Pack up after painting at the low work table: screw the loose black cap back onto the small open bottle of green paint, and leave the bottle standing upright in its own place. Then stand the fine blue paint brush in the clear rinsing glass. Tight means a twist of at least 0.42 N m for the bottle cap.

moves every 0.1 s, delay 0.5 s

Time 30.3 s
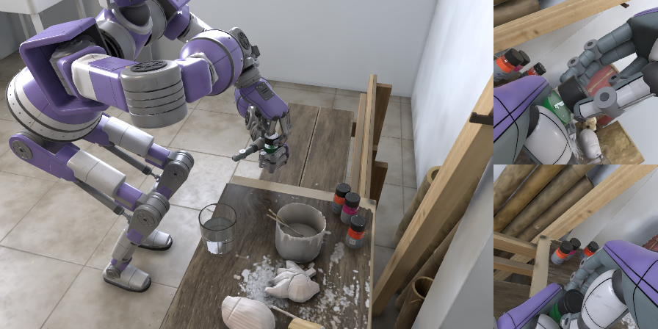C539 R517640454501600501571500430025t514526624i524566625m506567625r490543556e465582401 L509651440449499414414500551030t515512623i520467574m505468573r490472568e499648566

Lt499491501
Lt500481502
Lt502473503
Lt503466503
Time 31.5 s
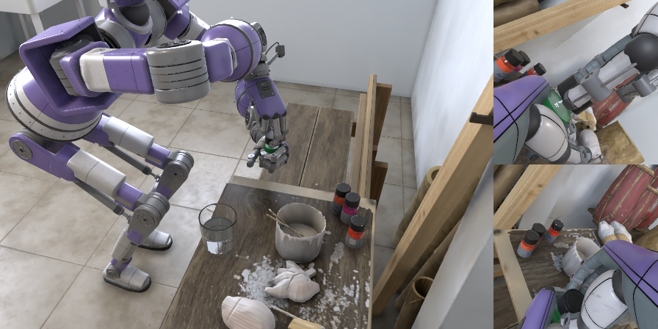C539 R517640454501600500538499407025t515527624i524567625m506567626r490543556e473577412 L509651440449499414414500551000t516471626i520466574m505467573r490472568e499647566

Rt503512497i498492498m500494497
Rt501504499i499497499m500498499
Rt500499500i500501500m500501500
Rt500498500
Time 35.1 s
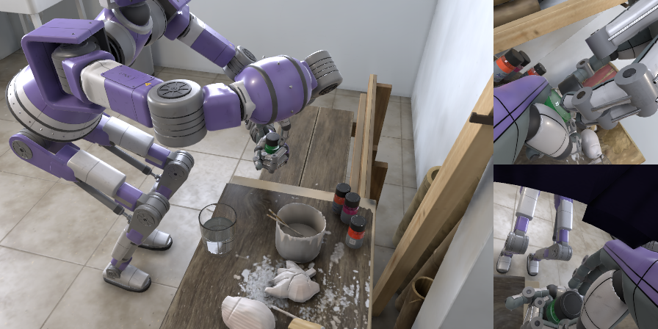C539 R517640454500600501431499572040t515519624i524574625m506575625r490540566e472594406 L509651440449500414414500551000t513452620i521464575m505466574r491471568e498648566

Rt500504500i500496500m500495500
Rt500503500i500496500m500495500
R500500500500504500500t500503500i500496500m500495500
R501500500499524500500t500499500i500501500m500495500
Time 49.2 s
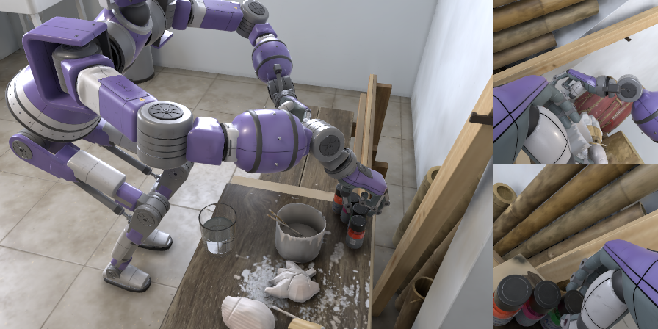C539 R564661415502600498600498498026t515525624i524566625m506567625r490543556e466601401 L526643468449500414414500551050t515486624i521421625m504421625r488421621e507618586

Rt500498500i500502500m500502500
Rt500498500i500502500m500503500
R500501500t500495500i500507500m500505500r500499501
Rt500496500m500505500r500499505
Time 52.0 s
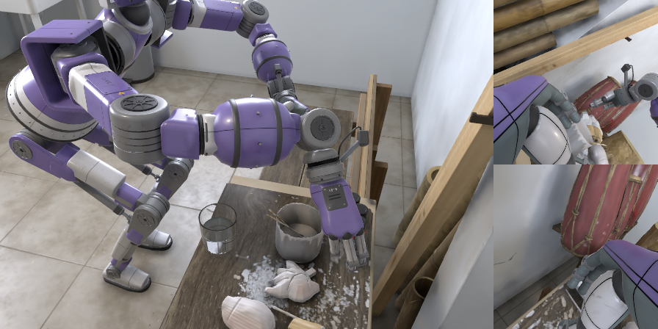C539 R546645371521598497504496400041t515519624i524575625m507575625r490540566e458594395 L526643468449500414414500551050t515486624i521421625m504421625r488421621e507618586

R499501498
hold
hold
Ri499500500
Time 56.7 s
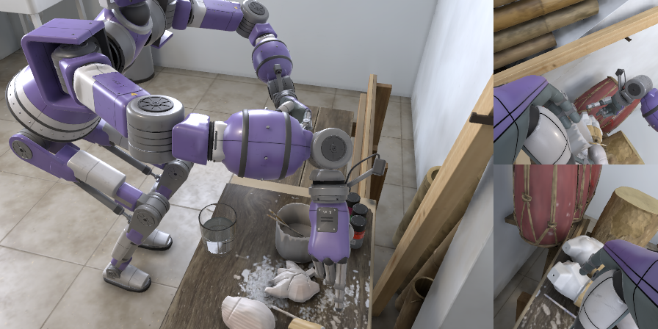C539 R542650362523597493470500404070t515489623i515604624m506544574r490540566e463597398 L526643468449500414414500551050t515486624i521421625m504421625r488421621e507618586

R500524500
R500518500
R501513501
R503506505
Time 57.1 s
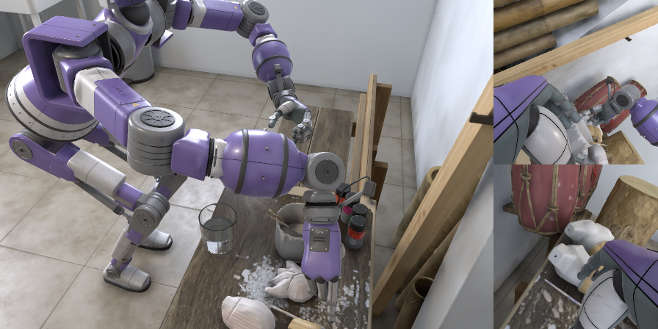C539 R540663363523597493470500404060t515495625i515597626m506544574r490540566e463603398 L526643468449500414414500551050t515486624i521421625m504421625r488421621e507618586

R505502511
R508500515
R509500516
R509500516
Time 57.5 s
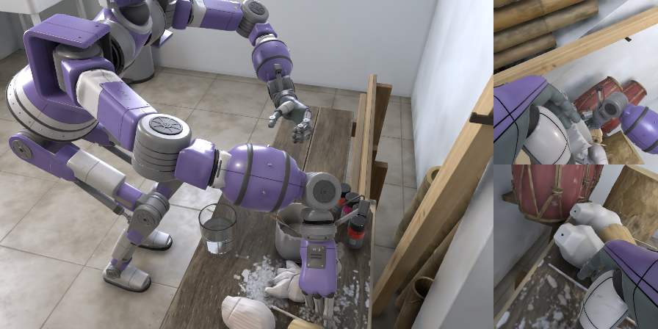C539 R540674363523597493470500404060t515496624i515598626m506544574r490540566e464608400 L526643468449500414414500551050t515486624i521421625m504421625r488421621e507618586

R509500516
R507500514
R506500511
hold
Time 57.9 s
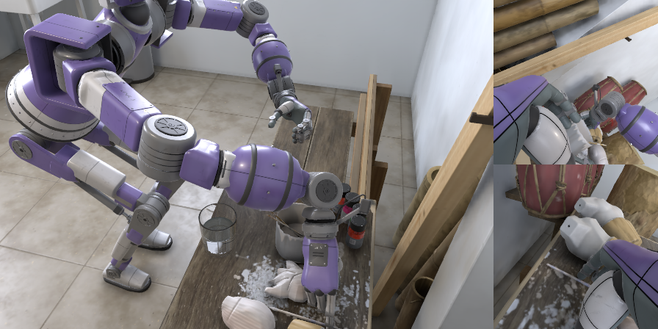C539 R543675366523597493471500404060t515496624i515598626m506544574r490540566e466609402 L526643468449500414414500551050t515486624i521421625m504421625r488421621e507618586

R501500502
hold
hold
R500499498500498501500t500503500i500498500
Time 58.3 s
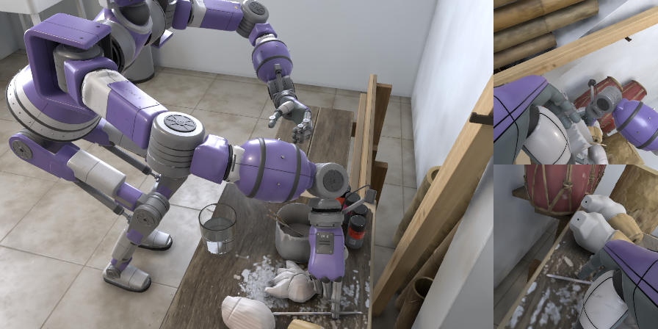C539 R546675373523597493470500404060t515496624i515598626m506544574r490540566e470609405 L526643468449500414414500551050t515486624i521421625m504421625r488421621e507618586

R499498496500496502500t500508500i500492500
R499497495501495503500t500510496i500489494
R499497495501495503500t500512489i500490491
R499498495500496503500t501512483i501490484
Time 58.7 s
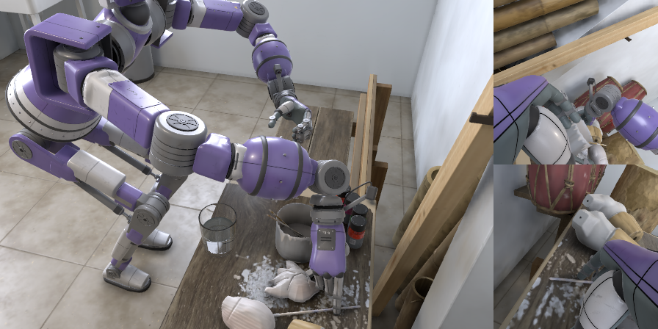C539 R547675374523597493470500404060t515496624i515598626m506544574r490540566e470610406 L526643468449500414414500551050t515486624i521421625m504421625r488421621e507618586

R499499495500496503500t501510486i501490487
R499500495500495503500t501511492i501489492
R499500495500495503500t501510497i501490497
R499500495500495503500t501511499i501490499
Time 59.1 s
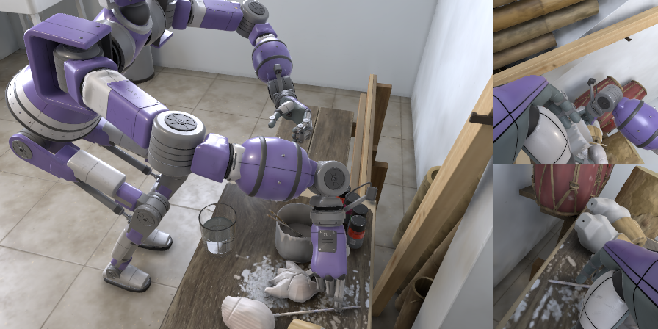C539 R547675373520598495476500403045t515505623i515587623m506544574r490540566e470609405 L526643468449500414414500551050t515486624i521421625m504421625r488421621e507618586

R499500496501495503500t499501499i500498499
R499500495501495503500t500506498i501493497m500500497r500500498
R499500495500496503500t500497500i501497500m499500500r500501500
R499502495500496503500t501501501m500500501r500500501
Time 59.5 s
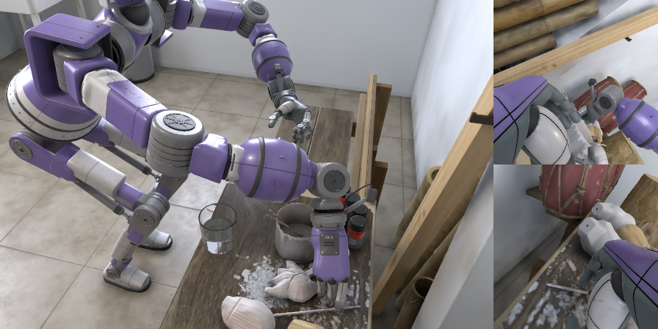C539 R546674371516599496483499402024t517520607i516574608m506544574r490540566e469609405 L526643468449500414414500551050t515486624i521421625m504421625r488421621e507618586

R500503496500495503500t501501501i500500502r500500501
R499504496500495503500
R499504496500495503500t500505498i500494498m500500499r500500499
R499504495500495503500t501512495i502488494m500500497r500500497
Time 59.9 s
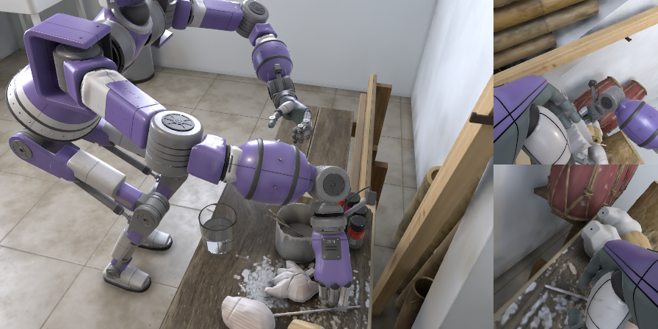C539 R545674369512599498490499401012t517527605i518566606m506544573r490540565e469608404 L526643468449500414414500551050t515486624i521421625m504421625r488421621e507618586

R499503495500495503500t500501500i500501500m500500501r499500500
R499503495501496503500m500500501r500500501
R499503496501496503500t499494503
R499504496500495503500
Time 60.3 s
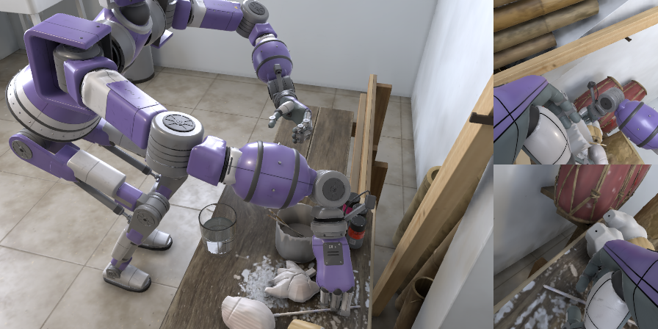C539 R545676367507600499497499400011t518528606i518565608m506543574r490540566e469609404 L526643468449500414414500551050t515486624i521421625m504421625r488421621e507618586

R499504496500495503500
R500502497
hold
R500500500
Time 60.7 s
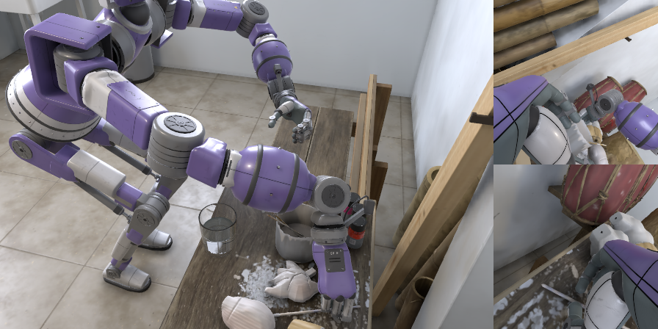C539 R544677365503600500504500400007t518531605i518563607m506543574r490540566e469610405 L526643468449500414414500551050t515486624i521421625m504421625r488421621e507618586

hold
hold
hold
R500502501
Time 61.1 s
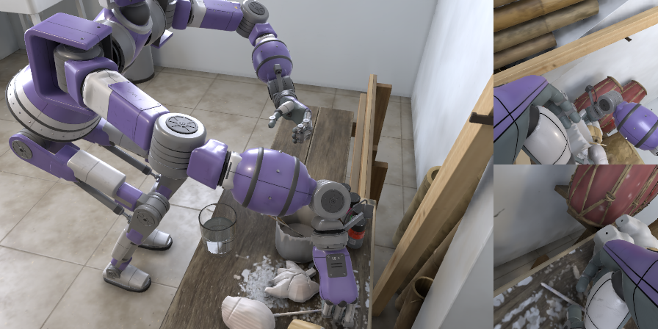C539 R544678364500600500509500400009t517529606i518564607m506543574r490540566e470611406 L526643468449500414414500551050t515486624i521421625m504421625r488421621e507618586

R500504501
R500506501
R500505500
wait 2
Rt500503500i500498501
Rt500505500i500496501
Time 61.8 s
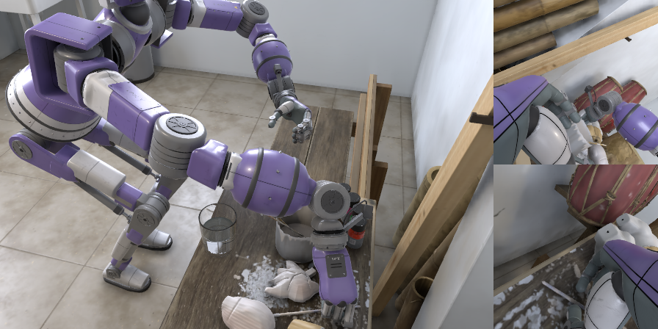C539 R544679364500600500509500400009t517529606i518564607m506543574r490540566e470611406 L526643468449500414414500551050t515486624i521421625m504421625r488421621e507618586

hold
Ri500495500
Ri500495500
Rt500501500i500495500
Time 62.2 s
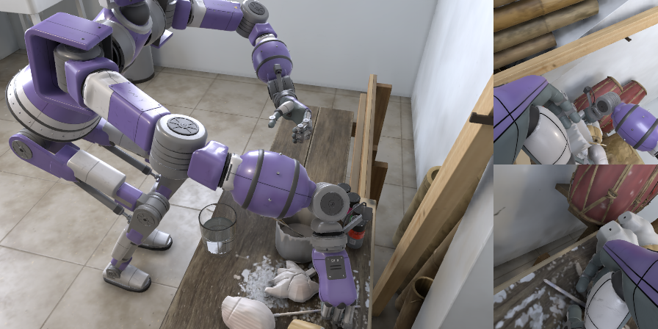C539 R544680364500600500509500400009t517529606i518564607m506543574r490540566e470612406 L526643468449500414414500551050t515486624i521421625m504421625r488421621e507618586

Rt500502500i500495500
Rt500503500i500495500
Ri500496500
Rt500503500i500496500
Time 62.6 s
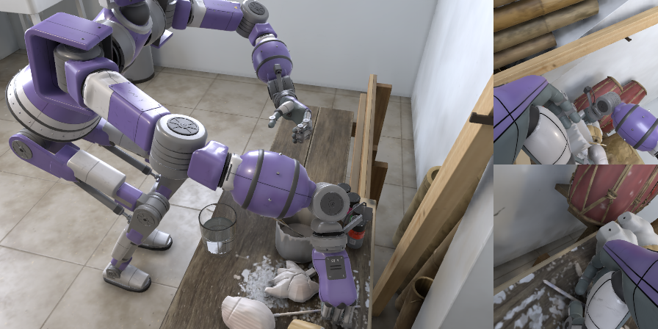C539 R544680364500600500509500400002t517534606i518560608m506543574r490540566e470612406 L526643468449500414414500551050t515486624i521421625m504421625r488421621e507618586

Rt500503500
Rt500501500i500500501
Rt500501499i500498499r500500499
Rt501503498i501496498m500500497r500500497
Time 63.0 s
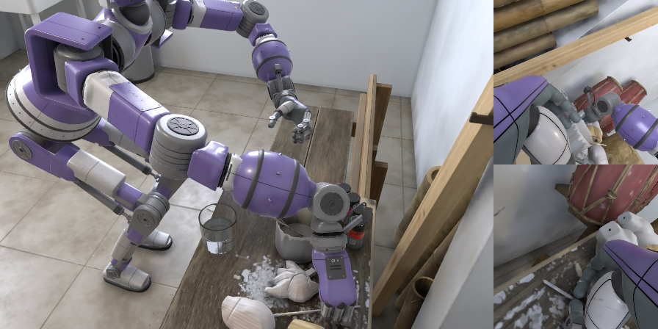C539 R544680364500600500509500400000t517537607i519554608m506543574r490540566e470612406 L526643468449500414414500551050t515486624i521421625m504421625r488421621e507618586

R500501501t501503498e502497500
R500498501t501504498m500500497r500500497
R501495501500500500500m500500497r500500497
R500492499m500500497
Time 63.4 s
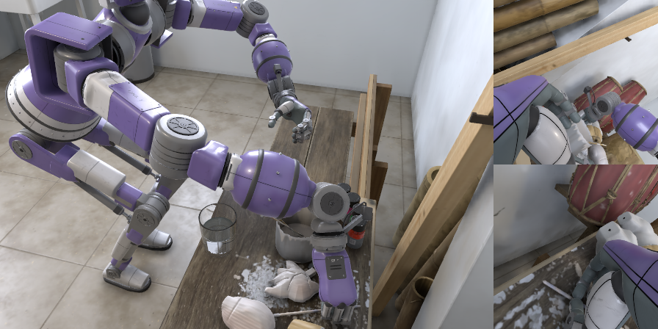C539 R544680364500600500509500400000t517538607i519553608m506543574r490540566e470612406 L526643468449500414414500551050t515486624i521421625m504421625r488421621e507618586

R500490500m500500497r500500497
R500488500
R500484500m500500497r500501498
R500478499
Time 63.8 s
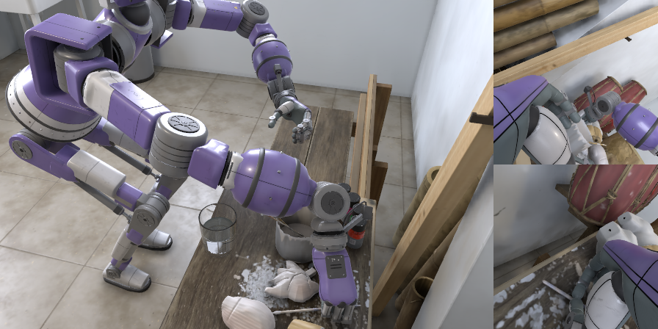C539 R544679364500600500509500400000t518538606i519553608m506543571r490540562e470611406 L526643468449500414414500551050t515486624i521421625m504421625r488421621e507618586

R500471500
R500464500m500501499r500501499
R500459500
R500458500e497477496
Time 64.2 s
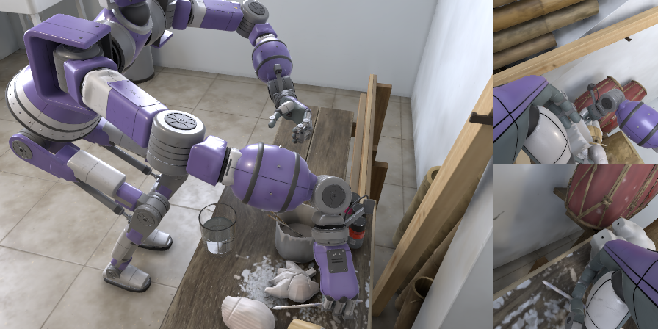C539 R544675364500600500509500400000t518538606i519553608m506543567r490540559e470608405 L526643468449500414414500551050t515486624i521421625m504421625r488421621e507618586

R500460500e498477498
R499467500
R500476500
R500487500
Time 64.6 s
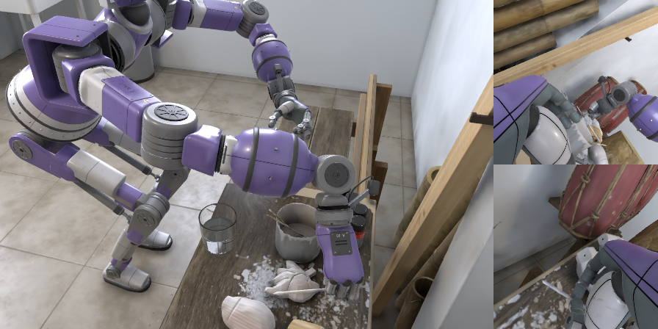C539 R544661364500600500509500400000t518538606i519553608m506544565r490542558e468603402 L526643468449500414414500551050t515486624i521421625m504421625r488421621e507618586

hold
hold
hold
R497492502505493498500
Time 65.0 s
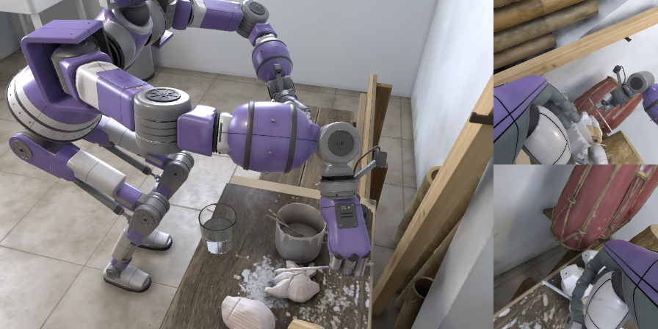C539 R544646364500600500509500400000t518538606i519553608m506544565r490542558e466594401 L526643468449500414414500551050t515486624i521421625m504421625r488421621e507618586

R493484504510486496500
R489477505514481494500
R487475507516477493500 L500500500
R484476510517476493500
R479480513518475493500
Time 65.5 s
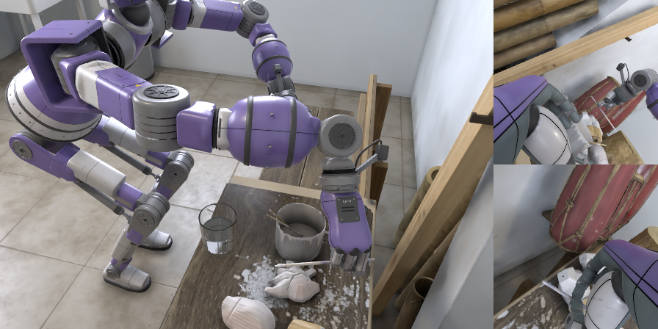C539 R544644364500600500509500400000t518538606i519553608m506544565r490542558e466593401 L526643468449500414414500551050t515486624i521421625m504421625r488421621e507618586

R474485518518475493500
R469490523518475493500e463506484
R465494527519475493500e460508487
R462496529519474493500t500503498i500495497e464509489
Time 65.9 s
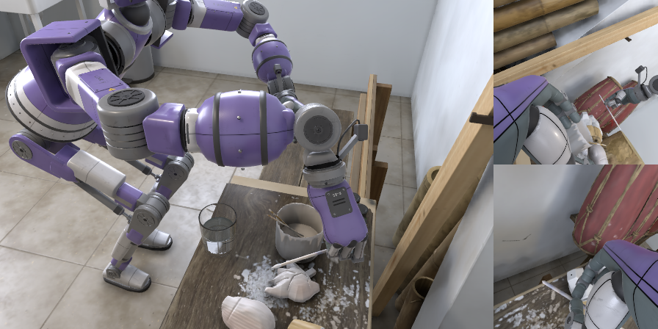C539 R540635367505598519535516408000t518538606i519553608m506544565r490542558e454590392 L526643468449500414414500551050t515486624i521421625m504421625r488421621e507618586

R461497530519474493500
R461499531519474493500
R462497531519475493500
R461498532519474493500
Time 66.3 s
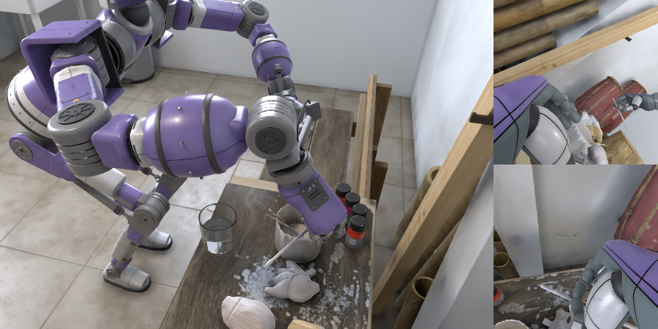C539 R530628376504590544567531432000t518538606i519553608m506544565r490542558e438592384 L526643468449500414414500551050t515486624i521421625m504421625r488421621e507619587

R463498531518475494500
R465499530518476494500
R468499528517478494500
R472499524514480495500
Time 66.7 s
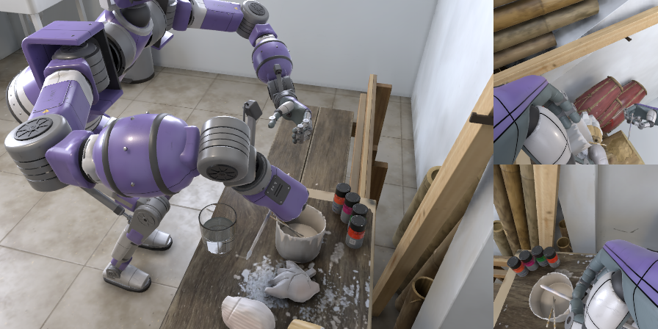C539 R513626389493575565589535470000t517538606i519552608m506544565r490542558e423596381 L526643468449500414414500551050t515486624i521421625m504421625r488421621e507619587

R476499521512483496500
R479499519511486497500
R483500515509488498500
R487500512507490498500
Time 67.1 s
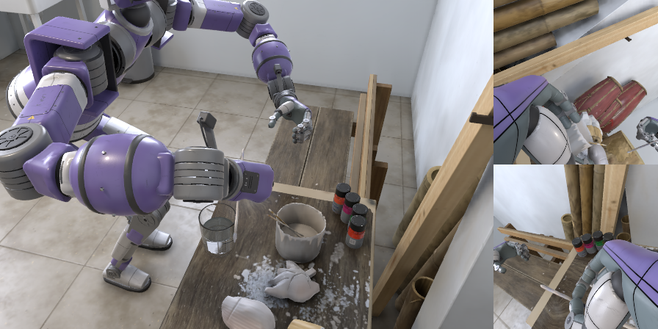C539 R497624403474559576596527512000t517538606i519552608m506544565r490542558e415599380 L526643468449500414414500551050t515486624i521421625m504421625r488421621e507619587

R493500507e500497500
hold
hold
hold
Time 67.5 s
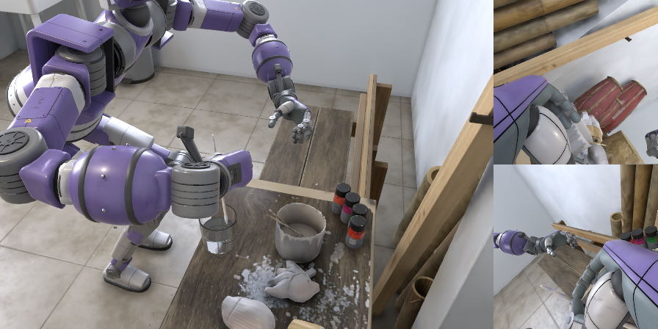C539 R486623413458547578591515539000t517538606i519552608m506544565r490542558e412601380 L526643468449500414414500551050t515486624i521421625m504421625r488421621e507619587

hold
hold
R499506499506500501500
R498513499511501501500
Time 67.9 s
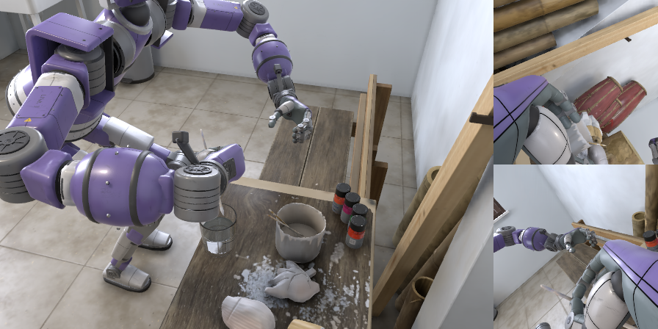C539 R482623416453544576587510548000t517538606i519552608m506544565r490542558e412601381 L526643468449500414414500551050t515486624i521421625m504421625r488421621e507618586

R498523499510501501500
R499530499505500500500
R499534500502500500500
R500533500501500500500
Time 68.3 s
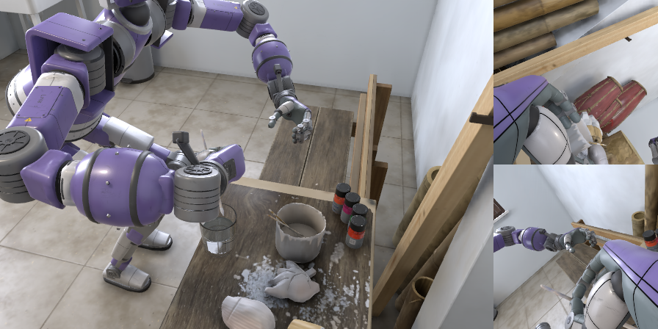C539 R482623416452543577587510548000t517538606i519552608m506544565r490542558e412601381 L526643468449500414414500551050t515486624i521421625m504421625r488421621e507618586

R500528500
R500524500
R500519500
R500514500t500503499
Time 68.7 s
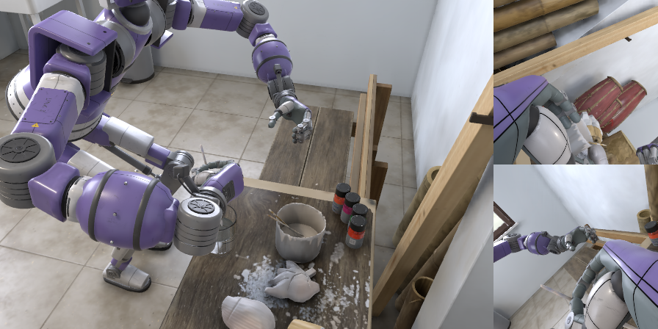C539 R481633416453533582587505549000t517538606i519552608m506544565r490542558e413604381 L526643468449500414414500551050t515486624i521421625m504421625r488421621e507618586

hold
hold
R500500500
hold
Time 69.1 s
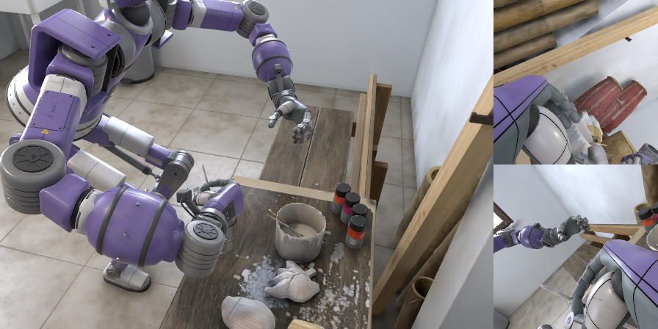C539 R481645416453532582587505549000t517538606i519552608m506544565r490542558e416608381 L526643468449500414414500551050t515486624i521421625m504421625r488421621e507618586

Rt500502499i501497497
Rt500501500i500499499
Rt500499500i500501500
Rt500498500i500501500
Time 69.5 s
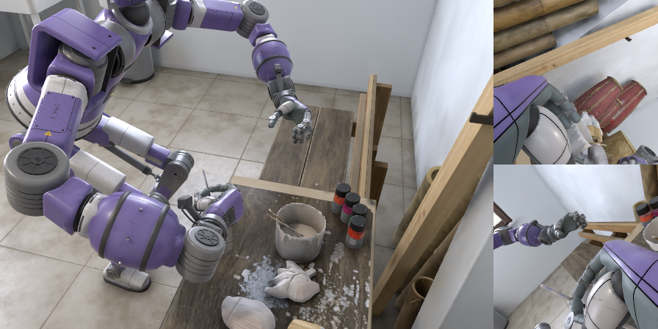C539 R481647416453532582587505549000t517538606i519552608m506544565r490542558e417609381 L526643468449500414414500551050t515486624i521421625m504421625r488421621e507618586

Rt500497500i500502500
Rt500494500i499508500m500500502r500499503
Rt499490500i498513500m500501504r500499505
Rt499490501i498512500m500499506r500499506
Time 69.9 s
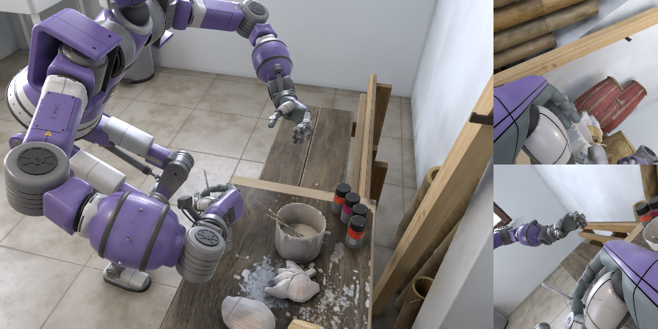C539 R481647416453533582587505549000t517538606i519552607m506544565r490542558e417609381 L526643468449500414414500551050t515486624i521421625m504421625r488421621e507618586

Rt500495500m500500506r500499505
Rm500499505
R501499499
R504495494m500500502r500500501
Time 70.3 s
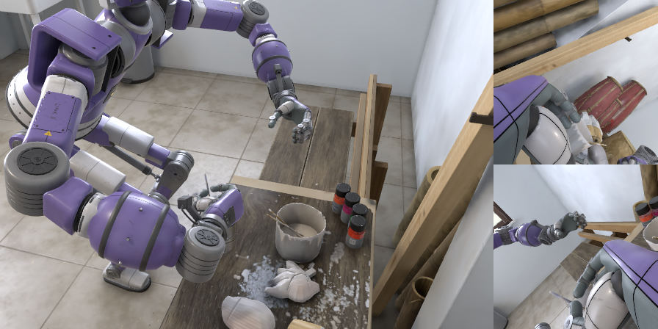C539 R481647416453533582587505549000t517535606i519556608m506544565r490542558e417609381 L526643468449500414414500551050t515486624i521421625m504421625r488421621e507618586

R507490488
R511486482
R513481478
R514476477
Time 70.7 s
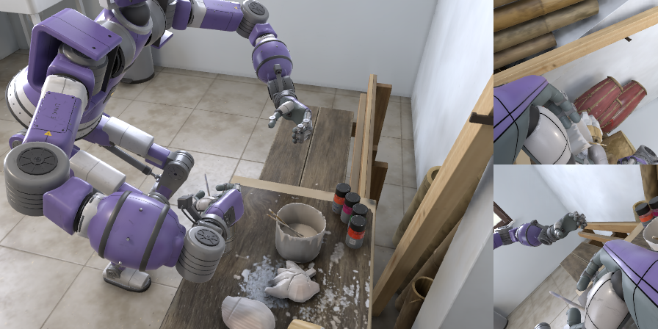C539 R481647416453533582587505549014t517526607i517567608m506544573r490540565e417609381 L526643468449500414414500551050t515486624i521421625m504421625r488421621e507618586

R513473478e519494502
R512472481e519492502
R510473484e517492502
R507478488
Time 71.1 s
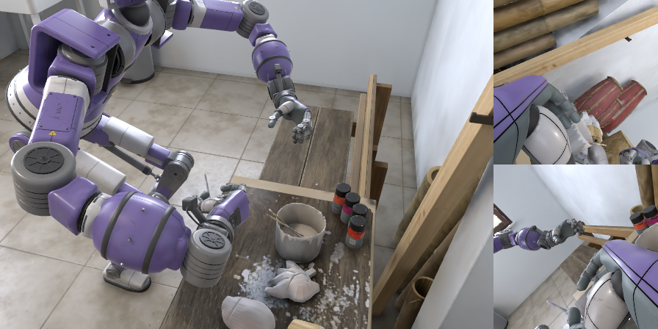C539 R485642410453533582587505548014t517526606i517568608m507544574r490540566e420609381 L526643468449500414414500551050t515486624i521421625m504421625r488421621e507618586

R506482491
R503490495
R501497498
hold
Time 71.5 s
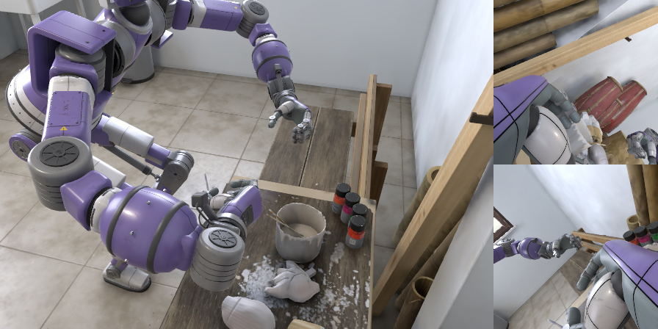C539 R490631401453533582587505548014t517526606i517568608m507544574r490540566e427607382 L526643468449500414414500551050t515486624i521421625m504421625r488421621e507618586

R500500500
hold
hold
hold
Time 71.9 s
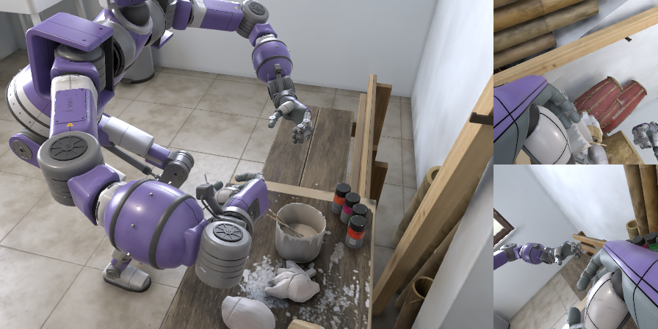C539 R492625397453533582587505548014t517526606i517568608m507544574r490540566e432605383 L526643468449500414414500551050t515486624i521421625m504421625r488421621e507618586

hold
hold
hold
hold
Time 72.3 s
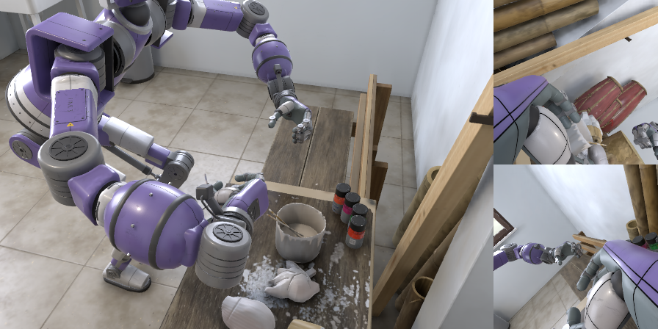C539 R492625397453533582587505549014t517526606i517568608m507544574r490540566e432605383 L526643468449500414414500551050t515486624i521421625m504421625r488421621e507618586

hold
hold
hold
hold
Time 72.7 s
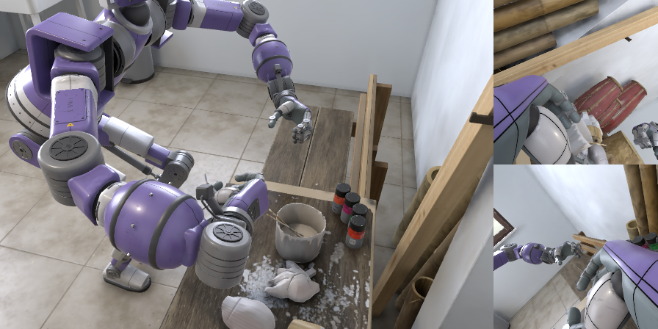C539 R492625397453533582587505549014t517526606i517568608m507544574r490540566e432605383 L526643468449500414414500551050t515486624i521421625m504421625r488421621e507618586

done
